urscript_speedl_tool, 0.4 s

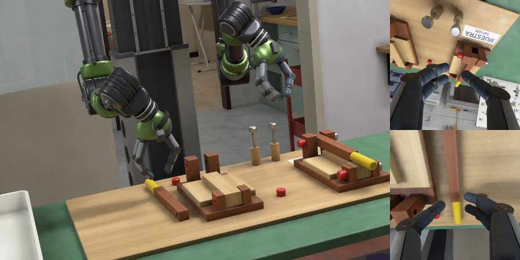R -149 495 1526, -3 100 8, -93 0 -36, 33, tips 0 -26 146, 12 24 147, -12 24 146. L 186 379 1712, 15 88 -45, 90 8 44, 21, tips 0 20 145, 12 -18 146, -12 -18 146. Base. Camera 586, -3 26 97, 99 12 0

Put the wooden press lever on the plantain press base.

speedl(in_tool([0.009, 0.001, 0.072, 0.00, 0.00, 0.00]), a=5) # right
rq_move(188) # right
set_thumb([0.000, 0.000, 0.000]) # right
set_index([0.000, 0.000, 0.000]) # right
set_middle([0.000, 0.000, 0.000]) # right
speedl(in_tool([0.000, 0.000, 0.000, 0.00, 0.00, 0.00]), a=5) # left
rq_move(214) # left
set_thumb([0.000, 0.000, 0.000]) # left
set_index([0.000, 0.000, 0.000]) # left
set_middle([0.000, 0.000, 0.000]) # left
set_base([0.000, 0.000, 0.000])
